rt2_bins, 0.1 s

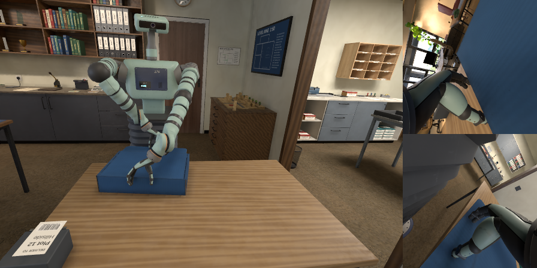R 260 37 95, 15 0 -99, 3 100 0, 69, tips 12 -2 104, 18 80 105, 4 80 105. L 583 -5 73, 30 -3 -95, 7 100 -1, 70, tips 13 2 104, 18 -81 105, 4 -81 105. Base. Camera 1305 133 566, -93 14 -35, 13 99 5

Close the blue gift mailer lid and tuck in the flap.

0 128 128 125 128 128 128 35 128 128 128 127 128 129 128 128 128 128 128 128 128 128 128 32 128 128 128 128 128 128 128 128 128 128 128 128
